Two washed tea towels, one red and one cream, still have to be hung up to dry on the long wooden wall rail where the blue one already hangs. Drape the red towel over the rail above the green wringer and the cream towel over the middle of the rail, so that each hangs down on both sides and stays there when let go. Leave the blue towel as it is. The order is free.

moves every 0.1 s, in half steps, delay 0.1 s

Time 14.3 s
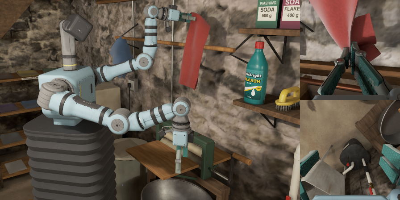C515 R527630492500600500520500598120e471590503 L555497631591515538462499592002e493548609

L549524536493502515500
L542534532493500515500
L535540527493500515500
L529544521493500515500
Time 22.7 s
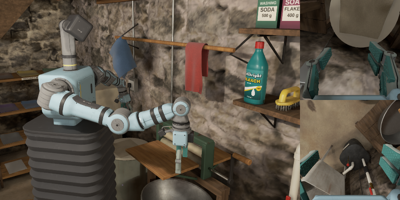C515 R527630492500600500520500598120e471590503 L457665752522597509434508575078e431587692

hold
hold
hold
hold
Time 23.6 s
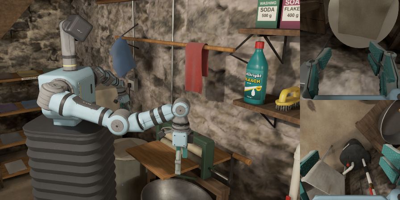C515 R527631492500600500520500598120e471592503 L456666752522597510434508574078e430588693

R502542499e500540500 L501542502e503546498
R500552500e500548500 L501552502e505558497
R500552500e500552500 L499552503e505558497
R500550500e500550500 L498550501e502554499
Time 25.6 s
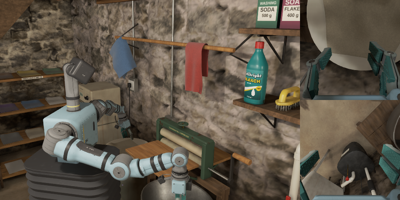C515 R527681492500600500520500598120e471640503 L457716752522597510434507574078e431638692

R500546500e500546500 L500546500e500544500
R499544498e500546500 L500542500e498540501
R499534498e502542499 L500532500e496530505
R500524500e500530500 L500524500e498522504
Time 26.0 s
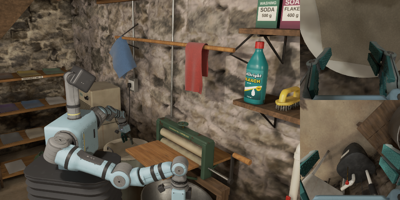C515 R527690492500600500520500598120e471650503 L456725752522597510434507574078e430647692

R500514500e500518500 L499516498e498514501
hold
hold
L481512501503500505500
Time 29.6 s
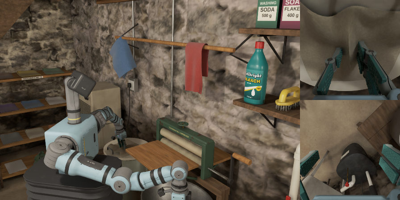C515 R527694492500600500520500598120e471654503 L446736753512597519432494573029e426648693

L502504499499500498494
hold
L501502497499500498496
L499496498
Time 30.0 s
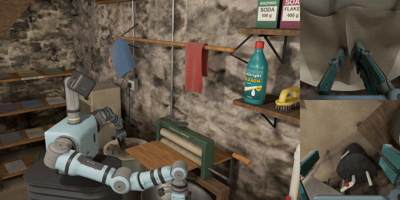C515 R527694492500600500520500598120e471654503 L446736753512597519432494573018e426649693

L500488500497500499496
L500486500496500501500
L502486499496500501494
L500492500497500499494
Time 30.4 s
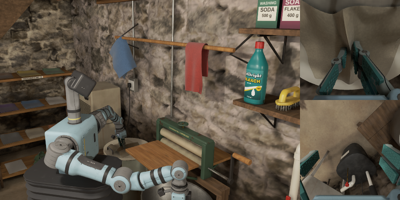C515 R527694492500600500520500598120e471654503 L446734753512598517432496573011e426647694

hold
L500500500498500501495
hold
L500498500500500500500
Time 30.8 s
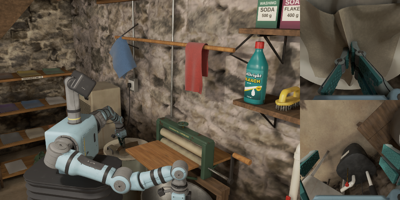C515 R527694492500600500520500598120e471654503 L447734754512598516432496573002e427647694

hold
hold
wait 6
R500498500 L500498500
R500488500e500488500 L500488500e500488500
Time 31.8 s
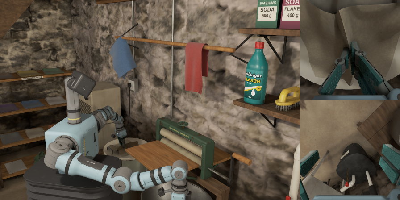C515 R527694492500600500520500598120e471654503 L446734753512598516432496573002e427647694

R500472500e500472500 L500472500e500472500
R499454498e500458500 L499454498e503450501
R497446499e500452500 L499444498e505438504
R499446498e500450500 L498446497e504442502
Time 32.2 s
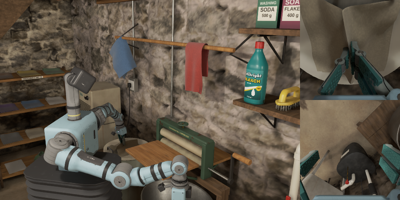C515 R527687492500600500520500598120e471649503 L447727754512598516432496573002e427642694

R500452500e500452500 L499452496e501450502
R500458500e500456500 L501456497e500454500
R500466500e498460501 L500462500e494468499
R500482500e498476501 L500480500e491488497
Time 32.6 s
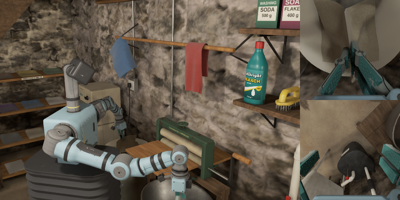C515 R527677492500600500520500598120e471639503 L447717753512598516432496573002e428630694

L500494500
hold
R500498500
hold
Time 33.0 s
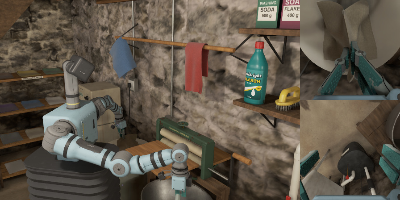C515 R527676492500600500520500598120e471636503 L447715753512598516432497573002e427629694

hold
hold
hold
hold
R500498500 L500498500
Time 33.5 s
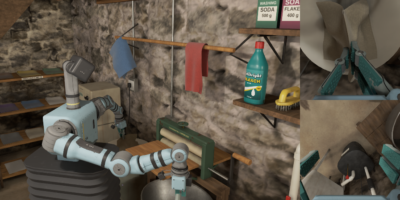C515 R527675492500600500520500598120e471636503 L447715753512598516432496573002e427629694

R499490498e500490500 L500490500e500490500
R499478498e500478500 L499478498e500478500
R499464498e500464500 L499464498e498464501
R500454500e500454500 L499452498e501450502
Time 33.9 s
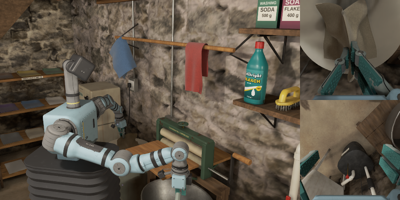C515 R527673492500600500520500598120e471634503 L447713754512598516432496573002e427627694

R500444500e502448499 L499442498e507436503
R500442500e502448499 L499442498e507438503
R500448500e500450500 L499448498e501448502
R499454498e500454500 L499452498e500454500
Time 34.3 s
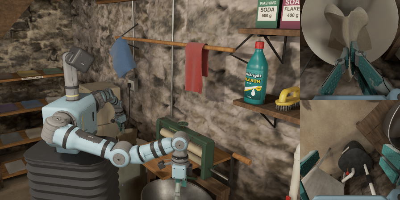C515 R527662492500600500520500598120e471623503 L447702754512598516432496573002e428615694

R499456498e500456500 L499454498e500454500
R500454500e500454500 L499452498e500454500
R500452500e500452500 L499450498e500452500
R500452500e500452500 L499452498e500454500
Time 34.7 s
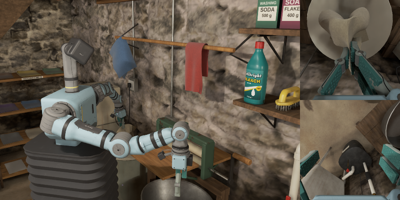C515 R527652492500600500520500598120e471614503 L446692754512598516432497573002e428605694

R499452498e500454500 L501452497e500454500
R499454498e500454500 L501452497e500452500
R499458498e500456500 L500454500e498454501
R500466500e498462501 L499464498e494468499
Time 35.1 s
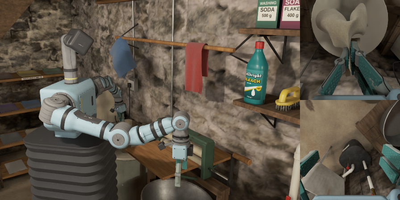C515 R527642492500600500520500598120e471603503 L447682753512598516432497573002e428595694

R500478500e498472501 L499478498e493484497
L500490500
hold
hold
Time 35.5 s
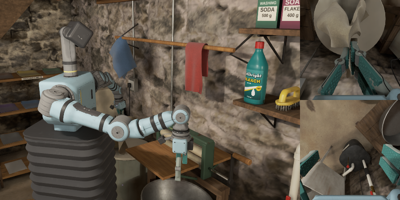C515 R527637492500600500520500598120e471597503 L446677753512598516432496573002e426590694

hold
hold
hold
hold
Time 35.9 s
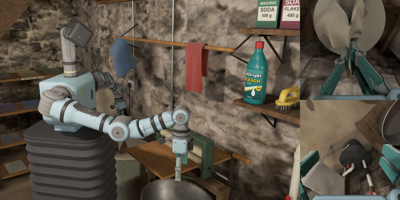C515 R527638492500600500520500598120e471598503 L447677753512598516432496573002e427591694

hold
hold
hold
hold
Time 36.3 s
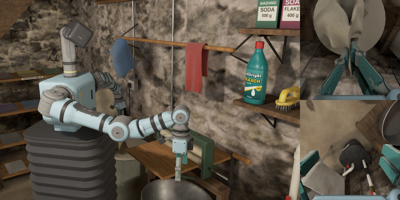C515 R527638492500600500520500598120e471598503 L446677753512598516432496573002e427591694

hold
hold
hold
hold
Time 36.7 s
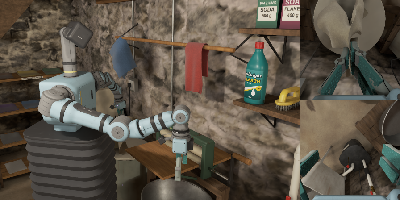C515 R527637492500600500520500598120e471598503 L447677753512598516432496573002e427591694

hold
hold
hold
L528492510503502498500
L556484518508502497500
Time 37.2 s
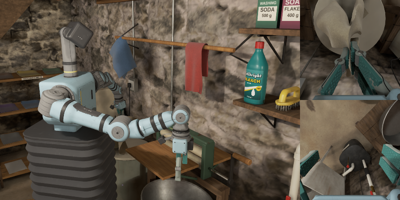C515 R527637492500600500520500598120e471598503 L447677753512598516432496573002e427591694

L565478524511500498500
L560476524513498498500
L557478519512496499500
L554480511511496502500
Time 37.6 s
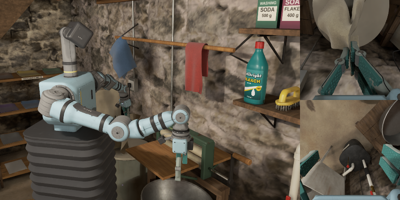C515 R527637492500600500520500598120e471598503 L458673758514597522432493573002e432594692

L555480506509496503500
L558476504511498505500
L562472499511498505500
L564468495512498506500
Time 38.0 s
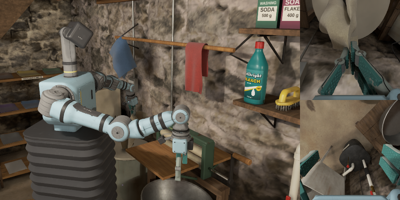C515 R527637492500600500520500598120e471598503 L470669759510595529430486570002e438595691

L567460488513498508500
L569454484516498509500
L572442477518498509500
L574434473521498510500
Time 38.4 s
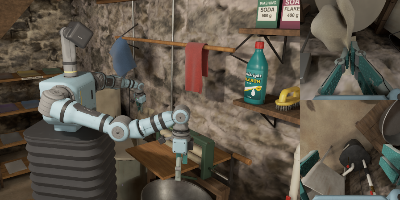C515 R527637492500600500520500598120e471598503 L483661757504592538430476567002e443593690

L571426468525498507500
L567424464528498505500
L563422457531498503500
L558418453533498499500
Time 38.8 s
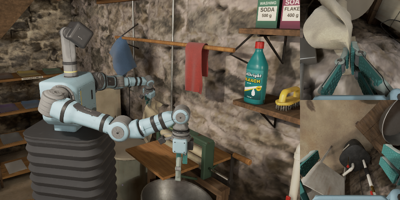C515 R527637492500600500520500598120e471598503 L498646751498585553431461560002e447594689

L550418449534500496500
L545418445533500495500
L541416443533500492500
L537418441534500489500
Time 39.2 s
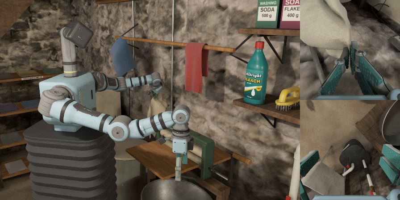C515 R527637492500600500520500598120e471598503 L509628740500569572429450549002e451597687

L535418437534502486500
L529418436533504485500
L523420438532504483500
L517418437531504481500
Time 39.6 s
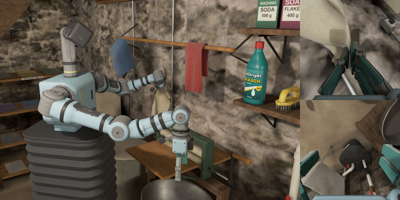C515 R527637492500600500520500598120e471598503 L516610727508550586423448538002e456603682

L511416434531506478500
L505416433530506480500
L498416433527506479500
L492414432526508477500
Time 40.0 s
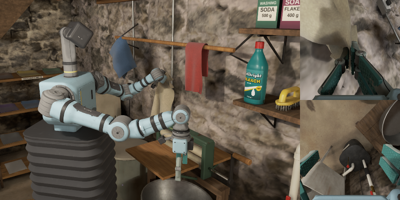C515 R527637492500600500520500598120e471598503 L519592714518530594417454531002e461608676

L486412434525508476500
L479412437520508476500
L472412442516508477500
L467412445514510478500
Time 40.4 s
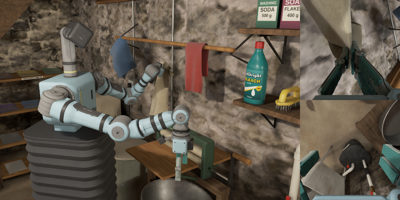C515 R527637492500600500520500598120e471598503 L516573700527512595411465530002e468611669

L463408450513510477500
L462406456510512476500
L462404463509512477500
L464402469508514480500
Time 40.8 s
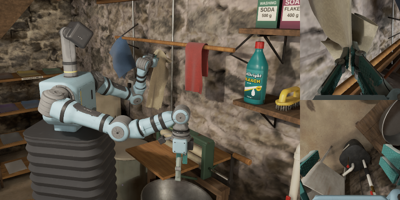C515 R527637492500600500520500598120e471598503 L508554689536500593409479535002e477608661

L466398475508516480500
L466394479508518480500
L470392484508518480500
L471392486509518482500
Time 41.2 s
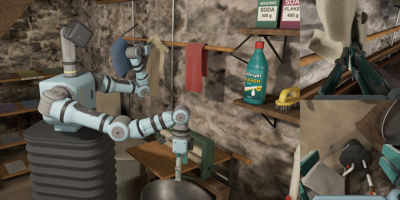C515 R527637492500600500520500598120e471598503 L500533684545492589411491545002e488593653

L469392487510518483500
L465398488511516485500
L477436491510510490500
L491474494
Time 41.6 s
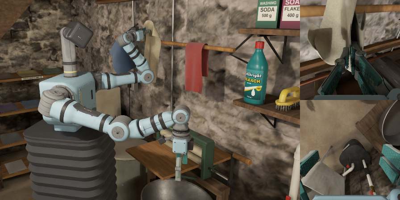C515 R527637492500600500520500598120e471598503 L493512682554483583416500555002e492572647

hold
hold
hold
L502498499502502499500
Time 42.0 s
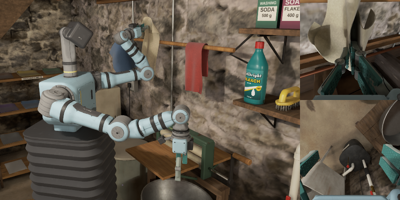C515 R527637492500600500520500598120e471598503 L492509681555479581417500556002e492570646

hold
hold
hold
L500500500
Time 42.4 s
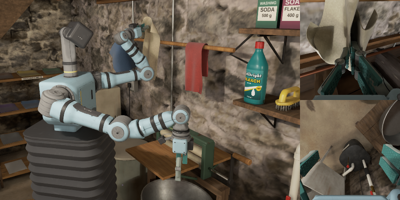C515 R527637492500600500520500598120e471598503 L492509681555478581418500557002e492571647

hold
hold
hold
hold
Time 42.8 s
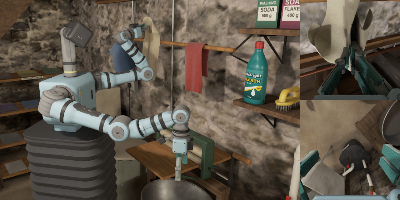C515 R527637492500600500520500598120e471598503 L492509681555479581418500557002e492571647

hold
hold
hold
hold
